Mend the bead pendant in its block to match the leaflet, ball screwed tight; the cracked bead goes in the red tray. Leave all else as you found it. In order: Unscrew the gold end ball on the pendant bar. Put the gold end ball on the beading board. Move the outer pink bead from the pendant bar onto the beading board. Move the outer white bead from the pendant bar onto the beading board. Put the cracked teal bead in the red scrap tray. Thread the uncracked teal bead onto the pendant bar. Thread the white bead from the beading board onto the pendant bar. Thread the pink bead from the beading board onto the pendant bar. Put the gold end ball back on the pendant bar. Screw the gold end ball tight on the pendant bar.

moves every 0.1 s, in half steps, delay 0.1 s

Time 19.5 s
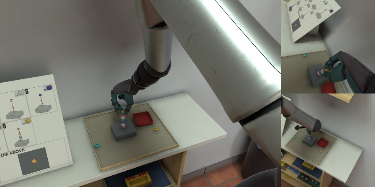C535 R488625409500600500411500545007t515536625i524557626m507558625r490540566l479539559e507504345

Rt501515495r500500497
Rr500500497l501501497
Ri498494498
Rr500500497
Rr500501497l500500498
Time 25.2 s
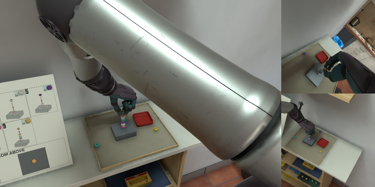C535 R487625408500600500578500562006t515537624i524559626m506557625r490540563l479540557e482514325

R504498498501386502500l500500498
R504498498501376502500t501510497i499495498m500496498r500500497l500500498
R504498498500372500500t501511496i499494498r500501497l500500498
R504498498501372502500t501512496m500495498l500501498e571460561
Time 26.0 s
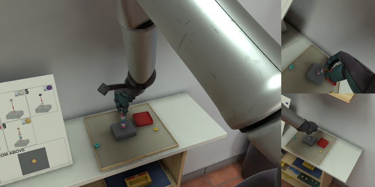C535 R488625408501600501450500587005t515537624i524559625m506557625r490541557l478541552e500500336

R503498501499380503500r500501499l500501499e555530566
R503498501498376501500
R503498501498374501500
R503498501498372501500
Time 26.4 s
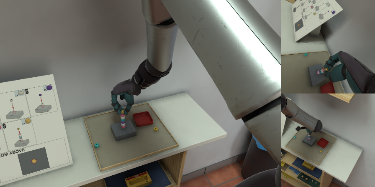C535 R488625409500600501405500531005t515537624i524558625m506556625r490542556l478542551e510504347

R501498502498372501500
R500498500500372500500
R497498499500378500500t501509498i499496499m500497499r500501500
R499498498500404500500t500503499i500498499m500499499r500501500
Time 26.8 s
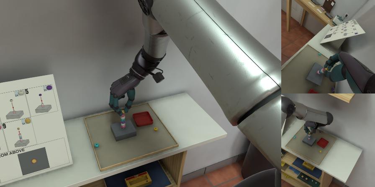C535 R488625409500600501410500455005t515537624i524558625m506556625r490542556l478542551e512516355

R499498498497434499500t500499500i500501500m500501500r500499500
R499498498497466499500t500497500i500503500m500503500r500499500
Rt500495500i500505500m500505500
R502498499500496500500t500493499i500506500m500508500r500499504l501498503
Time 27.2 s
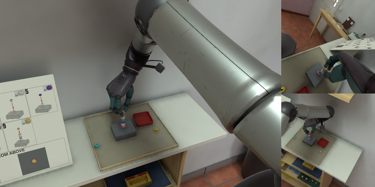C535 R488625409500600500434500425010t515534625i524560625m507558625r490542556l478542551e511526358

Ri500503500m500506500l501497505
Rt500497500r500499507l501498506
R502500499500506500500
R502500499500532500500r500499504l500500504
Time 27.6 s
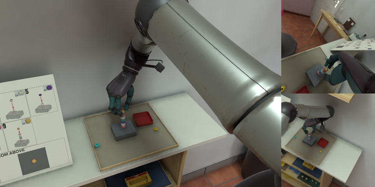C535 R488625409500600500434500424022t515528624i524564625m507565625r490541562l479539556e511527359

R503498496501566502500t500501500r500500502l500500502
R503496496501600502500r500500502l500500502
R504498496500620500500e506414468
R504498496500632500500
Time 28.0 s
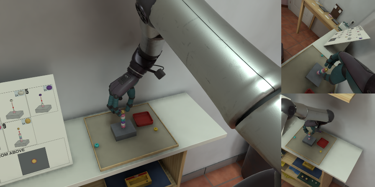C535 R488625409500600500410500457021t515529624i524564625m507565625r490540565l478539559e512520357

R504498494500636500500
R502498495500636500500
R502500495500636500500
R502500495500632500500
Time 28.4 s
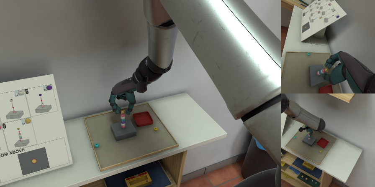C535 R488625409499600500407499536021t515529624i524564625m507565625r490540566l478539559e511506349

R502498495499630498500e442472433
R500498496499628498500
R497498495501630497500
R496498496501634497500
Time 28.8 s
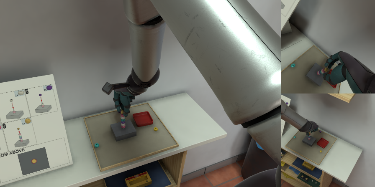C535 R488625409499600499460500592021t515529624i524564625m507565625r490540566l478539559e503499338

R496498496502636499500
R496498500502636499500e421556441
R496500500502634499500t500505500i500495500m500495500
R496498502502622499500
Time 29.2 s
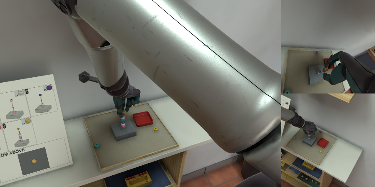C535 R488625408499600500540501592021t515529624i524564625m507565625r490540566l478539559e486506324

R498498501499604498500t500505500i500495500m500495500
R498498501499568498500t500504500i500495500m500495500
Rt500504500i500495500m500495500
Rt501500500i500499500m500495500
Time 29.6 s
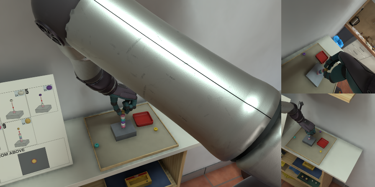C535 R488625408500600500583500556009t515534625i524558626m507558625r490540566l478539559e481515324

Rt500499500m500495500
Rt501505499i499496499m500499499
Rt501511497i499494498m499498498r500500498l500500498
Rr500500497l501500497
R500500500501482502500i499494498m499496498
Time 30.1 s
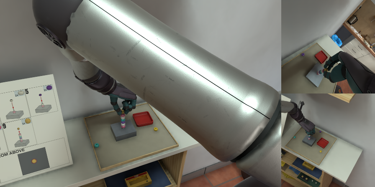C535 R488625408500600500584500554007t515535625i524557626m507557625r490540565l478539559e481516325

R502498499501454502500r500500497l501501498
R504498498501420502500r500500497l500500498
R504498498500392500500l500500498
R504498498500376500500t502510497m500495498r500500497l500500498
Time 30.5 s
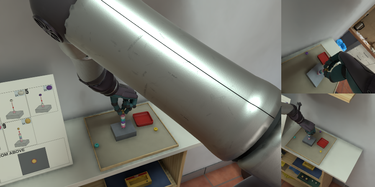C535 R487625409500600500569500572005t514536624i525556625m506556625r490540561l479540556e482512323

R502498499500370500500t502511497i498494498l500501498
R502498499501370502500t502512496r500501497l500501498
R502498499501374502500l500501498e599458582
R504498500501380502500t501512496r499501498l500501498
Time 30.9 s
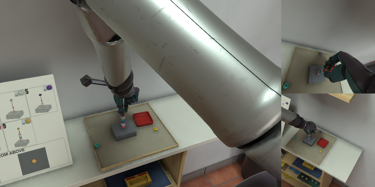C535 R488625409501600499501500600005t515536624i524556625m506556625r491541558l479541553e491503328

R504498498501388502500r499501499e615482588
R504498500499392503500e603498581
R504498500499390503500
R504500500499384503500r500502499
